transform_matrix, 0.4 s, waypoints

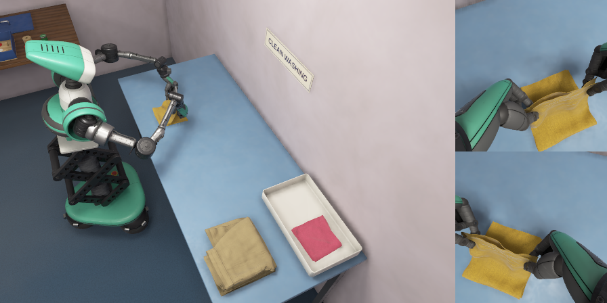R 532 -67 878, -45 44 -78, 85 -5 -52, 0, tips 15 40 125, 16 54 126, 6 45 63, -10 43 56, -22 42 51. L 539 72 877, -49 -38 -78, -85 5 52, 0, tips 15 -38 124, 17 -52 125, 6 -45 63, -10 -43 56, -22 -42 51. Base. Camera 166 -1518 2320, 28 57 -77, 91 -42 2
right matrix: 0.267 0.853 -0.449 0.532 0.898 -0.051 0.436 -0.067 0.349 -0.520 -0.780 0.878; gripper: 0.000; thumb: 0.015 0.040 0.125; index: 0.016 0.054 0.126; middle: 0.006 0.045 0.063; ring: -0.010 0.043 0.056; little: -0.022 0.042 0.051
left matrix: 0.162 -0.854 -0.495 0.539 -0.922 0.047 -0.384 0.072 0.351 0.518 -0.780 0.877; gripper: 0.000; thumb: 0.015 -0.038 0.124; index: 0.017 -0.052 0.125; middle: 0.006 -0.045 0.063; ring: -0.010 -0.043 0.056; little: -0.022 -0.042 0.051
base: 0.000 0.000 0.000

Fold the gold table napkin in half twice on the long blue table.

right matrix: 0.298 0.800 -0.521 0.548 0.897 -0.048 0.440 -0.068 0.327 -0.598 -0.732 0.859; thumb: 0.020 0.078 0.105; index: 0.024 0.016 0.105; ring: -0.010 0.044 0.055; little: -0.021 0.041 0.051
left matrix: 0.189 -0.803 -0.565 0.556 -0.926 0.046 -0.376 0.071 0.328 0.594 -0.734 0.857; thumb: 0.019 -0.073 0.107; index: 0.023 -0.020 0.106
